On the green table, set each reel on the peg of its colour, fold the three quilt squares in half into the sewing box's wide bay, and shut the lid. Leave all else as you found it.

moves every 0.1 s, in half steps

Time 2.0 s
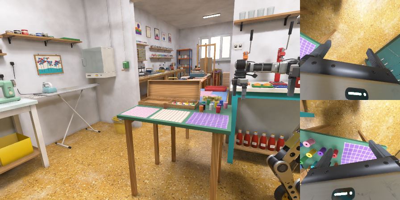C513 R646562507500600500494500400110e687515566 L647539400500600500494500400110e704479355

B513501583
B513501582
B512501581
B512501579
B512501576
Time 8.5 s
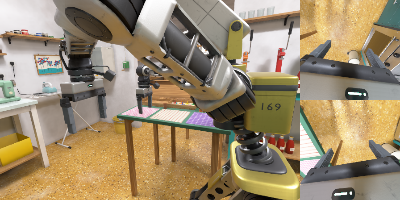C513 R490562464500600500457500410110e549515503 L450540364500600500457500410110e488478301

B512500478
L501500497 B507500487
hold
R501498497 L501498497
hold
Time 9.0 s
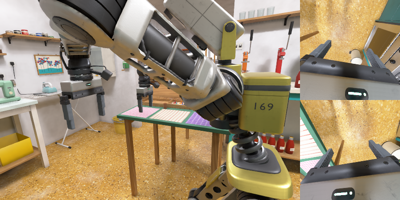C513 R491562467500600500454500411110e551515505 L448539369500600500454500411110e482479306

hold
hold
B501500500
B508500500
B519500500
B532500500
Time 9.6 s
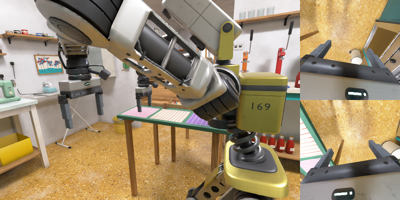C513 R488561469500600500454500411110e548515507 L445539371500600500454500411110e479479307

B544500499
B553500499
B559500499
B562500499
B562500499
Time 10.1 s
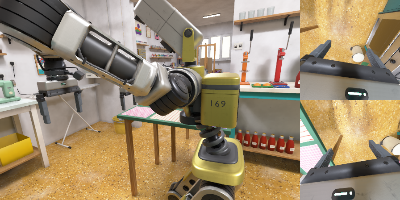C513 R462562483500600500454500411110e523515520 L419539385500600500454500411110e453479321

B560500500
B555500500
B548500499
B538500499
B527500500
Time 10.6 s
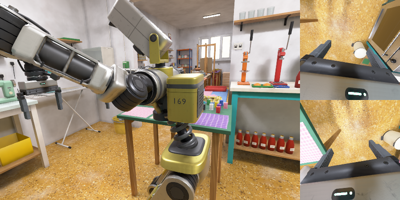C513 R438562495500600500454500411110e498515533 L395540397500600500454500411110e427479335

B514500500
B504500498
B502500493
B505500486
B509500478
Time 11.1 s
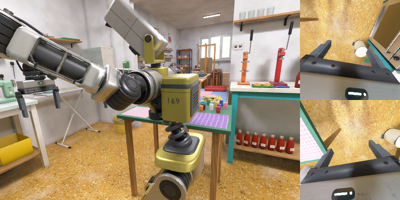C513 R435562499500600500452500412110e496515536 L389539403500600500452500412110e422479339

B513500470
R501500502 L501500502 B516499463
B518499456
L499500503 B520499450
B523499444
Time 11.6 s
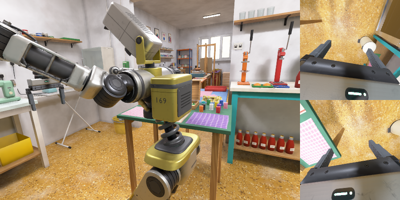C513 R441562515500600500439500421110e507515542 L382539426500600500439500420110e404479358

B525499438
R501502502 B527498433
R503500501 L501500502 B528498429
B530498426
B531498423
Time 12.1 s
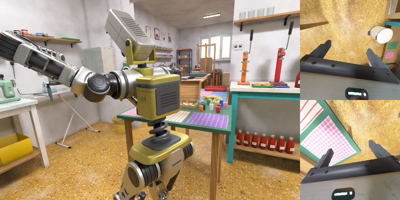C513 R457562540500600500421500439110e529515548 L377539469500600500421500439110e381478397

B532498420
B532497418
B533497417
B533497417
B533498418
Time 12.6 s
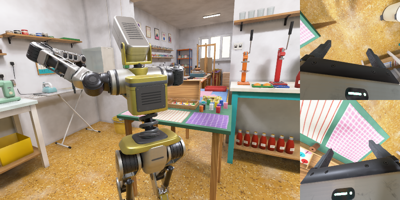C513 R482562560500600500407500463110e555515548 L385539514500600500407500463110e368478450

B532498420
B531498421
B530498424
B529498427
B528498431
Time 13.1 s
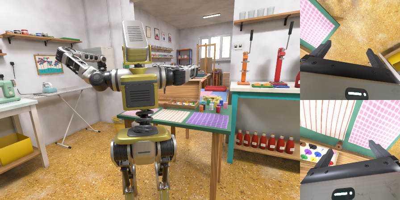C513 R516562574500600500400500495110e579515540 L409539562500600500400500495110e371478501

B526498436
B523499442
B521499447
B519499453
B516499460
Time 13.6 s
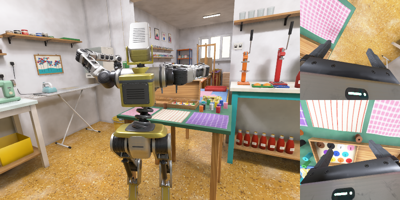C513 R540562577500600500401500517110e594515530 L433539589500600500401500517110e383478537

R498500501 L499500498 B513500467
B510500474
L497500499 B507500481
B504500489
hold
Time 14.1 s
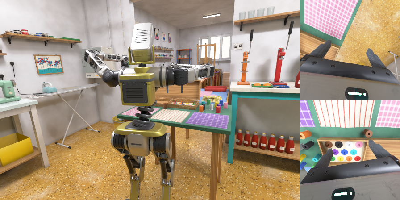C513 R550562576500600500403500526110e599515525 L445540597500600500403500526110e390479551

L497500499
R498500501
hold
hold
hold
